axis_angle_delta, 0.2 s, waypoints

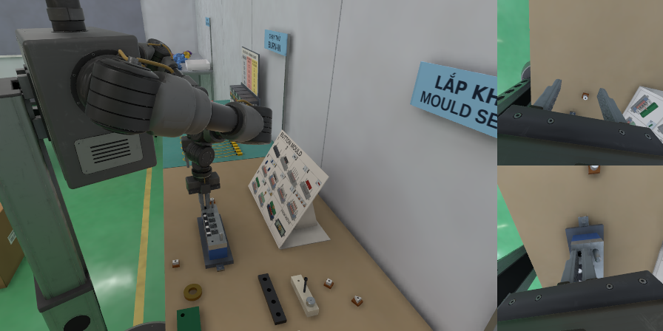R 350 52 91, 1 0 -100, 97 -26 1, 8. L 440 275 143, 0 0 -100, 93 -37 0, 68. Base. Camera -53 -774 728, 52 72 -46, 81 -59 0

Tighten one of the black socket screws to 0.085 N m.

right position: 0.0 0.0 0.0; rotation: 0.00 0.00 -1.00 22.5; gripper: 0.0
left position: 0.0 0.0 0.0; rotation: 0.03 -0.80 -0.60 0.1
base: 0.0 0.0 0.0
